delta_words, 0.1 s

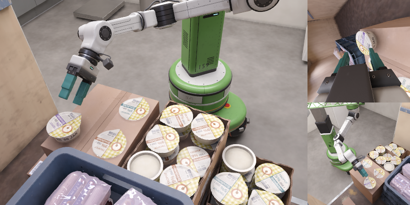R -285 547 595, -39 54 -74, 25 84 48, 62. Camera 1036, -4 70 71, 100 6 0

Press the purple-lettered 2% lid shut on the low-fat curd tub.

R left 12 down 3 near 23 tipaway 7 cw 2 tipright 5 close 40
